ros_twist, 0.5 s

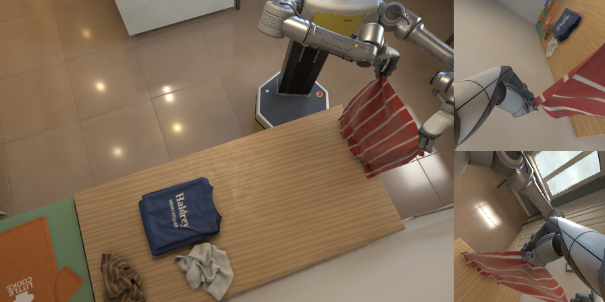R 411 148 1309, 36 15 -92, -46 89 -3, 0, tips 17 41 135, 27 51 135, 7 53 137, -11 51 132. L 717 280 1309, 45 19 -87, -59 80 -13, 0, tips 17 -40 134, 23 -54 135, 6 -47 133, -11 -51 131. Base. Camera 1183 -419 2459, -33 -2 -94, -7 100 0

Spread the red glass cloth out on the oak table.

right_twist: {linear: {x: 0.028, y: -0.066, z: -0.076}, angular: {x: -0.06, y: 0.15, z: 0.00}}
right_gripper: {position: 0.000}
right_thumb: {thumb_x: 0.000, thumb_y: 0.000, thumb_z: 0.000}
right_index: {index_x: 0.000, index_y: 0.000, index_z: 0.000}
right_middle: {middle_x: 0.000, middle_y: 0.000, middle_z: 0.000}
right_ring: {ring_x: 0.000, ring_y: 0.000, ring_z: 0.000}
left_twist: {linear: {x: 0.029, y: -0.067, z: -0.076}, angular: {x: -0.03, y: 0.08, z: 0.00}}
left_gripper: {position: 0.000}
left_thumb: {thumb_x: 0.000, thumb_y: 0.000, thumb_z: 0.000}
left_index: {index_x: 0.000, index_y: 0.000, index_z: 0.000}
left_middle: {middle_x: 0.000, middle_y: 0.000, middle_z: 0.000}
left_ring: {ring_x: 0.000, ring_y: 0.000, ring_z: 0.000}
cmd_vel: {linear: {x: 0.000, y: 0.000}, angular: {z: 0.000}}
